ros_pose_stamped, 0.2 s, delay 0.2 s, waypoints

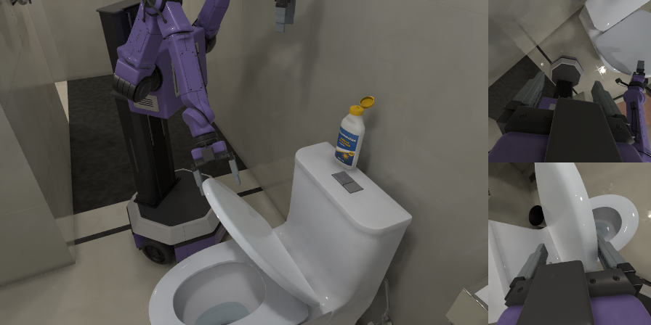R 448 -405 782, 48 -39 -79, -84 -47 -28, 94. L 488 30 1129, 0 0 -100, 0 -100 0, 94. Camera 784 -1076 1428, -29 74 -60, 93 37 1
right_pose: {position: {x: 0.4485, y: -0.4047, z: 0.7825}, orientation: {x: 0.793, y: -0.515, z: 0.324, w: 0.036}}
right_gripper: {position: 0.0940}
left_pose: {position: {x: 0.4881, y: 0.0298, z: 1.1287}, orientation: {x: 1.000, y: 0.000, z: 0.000, w: 0.000}}
left_gripper: {position: 0.0940}

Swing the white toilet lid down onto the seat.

right_pose: {position: {x: 0.4033, y: -0.4286, z: 0.7232}, orientation: {x: 0.724, y: -0.586, z: 0.362, w: 0.033}}
left_pose: {position: {x: 0.4882, y: 0.0295, z: 1.1287}, orientation: {x: 1.000, y: 0.000, z: 0.000, w: 0.000}}
